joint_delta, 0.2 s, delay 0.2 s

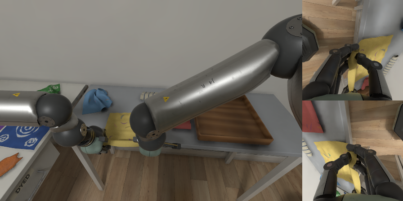R joints 114 0 -114 118 -68 -14 28, 463 38 33, 44 4 -90, -90 3 -44, 0, tips 0 -8 145, 23 -6 144, 0 7 149, -23 -5 144. L joints 107 57 -113 140 -70 -26 -10, 456 227 30, 43 -4 -90, 90 2 43, 0, tips 0 10 145, 23 7 144, 0 -6 148, -23 6 144. Torso joints 615. Base. Camera 139 9 550, 75 7 -65, 9 -100 0

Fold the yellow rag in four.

R504507505494500514487501t500511494i500500500m500486494r500499500 L505492504492493516502500t500488494i500500499m500512495r500501500 B500500500
